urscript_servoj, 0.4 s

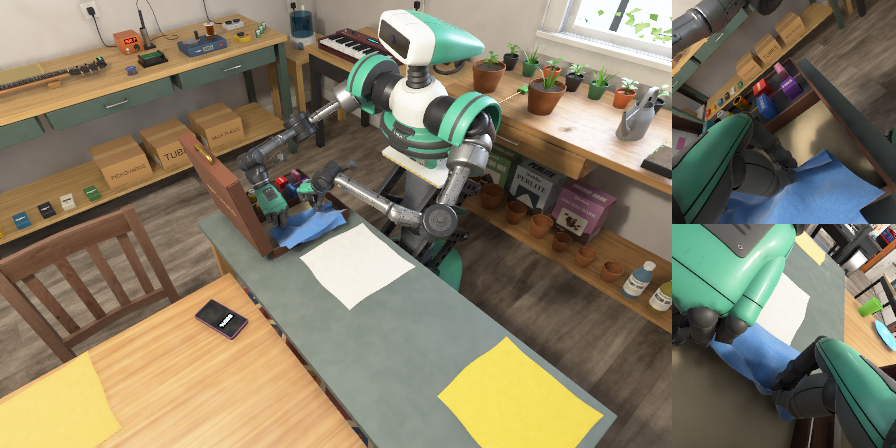R joints 65 29 -46 79 84 -83 -54, 560 -87 840, 0 0 -100, 1 100 0, 0, tips 14 39 125, 22 49 125, 7 49 126, -10 43 56, -22 42 51. L joints 65 22 -63 103 74 -72 -23, 425 -83 840, 0 -1 -100, 1 100 -1, 0, tips 13 -36 126, 21 -47 125, 7 -49 126, -10 -43 56, -22 -41 51. Torso joints 194. Base. Camera 996 783 1717, -44 -59 -68, -78 63 -4
servoj([1.1354, 0.5092, -0.8041, 1.3766, 1.4730, -1.4559, -0.9479]) # right
rq_move(255) # right
set_thumb([0.014, 0.039, 0.125]) # right
set_index([0.022, 0.049, 0.125]) # right
set_middle([0.007, 0.049, 0.126]) # right
set_ring([-0.010, 0.043, 0.056]) # right
set_little([-0.022, 0.042, 0.051]) # right
servoj([1.1265, 0.3923, -1.0914, 1.8002, 1.2860, -1.2588, -0.4017]) # left
rq_move(255) # left
set_thumb([0.013, -0.036, 0.126]) # left
set_index([0.021, -0.047, 0.125]) # left
set_middle([0.007, -0.049, 0.126]) # left
set_ring([-0.010, -0.043, 0.056]) # left
set_little([-0.022, -0.041, 0.051]) # left
set_torso([0.194])
set_base([0.000, 0.000, 0.0000])

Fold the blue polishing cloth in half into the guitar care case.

servoj([1.1293, 0.5254, -0.7951, 1.3765, 1.4813, -1.4619, -0.9641]) # right
set_thumb([0.018, 0.067, 0.113]) # right
set_index([0.020, 0.036, 0.120]) # right
set_middle([0.005, 0.035, 0.118]) # right
set_little([-0.021, 0.041, 0.051]) # right
servoj([1.1306, 0.3638, -1.1021, 1.7804, 1.2716, -1.2544, -0.3920]) # left
set_thumb([0.018, -0.068, 0.112]) # left
set_index([0.019, -0.035, 0.119]) # left
set_middle([0.004, -0.034, 0.117]) # left
set_ring([-0.010, -0.043, 0.055]) # left
set_little([-0.021, -0.041, 0.051]) # left
set_base([0.000, 0.000, -0.0002])
